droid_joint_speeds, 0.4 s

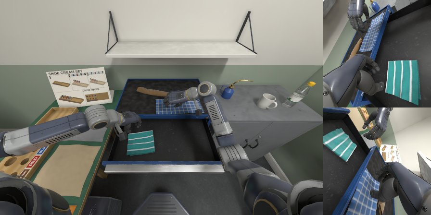R joints 19 47 -32 80 63 -82 -74, 583 -59 1051, 42 16 -89, -4 99 16, 34, tips 15 22 125, 21 71 126, 4 71 126, -13 72 122, -28 74 109. L joints 62 85 -99 118 64 -50 17, 442 154 1018, 9 9 -99, -72 70 0, 34, tips 15 -22 124, 21 -71 125, 4 -72 125, -12 -72 122, -28 -74 109. Torso joints 656. Base. Head 0 46. Camera 114 1 1519, 70 0 -72, 0 -100 0

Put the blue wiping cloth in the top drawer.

[-0.01, 0.31, 0.10, -0.64, 0.08, 0.11, -0.48, 0.65, 0.000, 0.000, 0.000, 0.000, 0.000, 0.000, 0.000, 0.000, 0.000, 0.000, 0.000, 0.000, 0.000, 0.000, 0.000, -0.19, 0.06, 0.05, -0.12, 0.38, 0.17, -0.77, 0.64, 0.000, 0.000, 0.000, 0.000, 0.000, 0.000, 0.000, 0.000, 0.000, 0.000, 0.000, 0.000, 0.000, 0.000, 0.000, 0.000, 0.000, 0.000, 0.000, 0.00, 0.00]
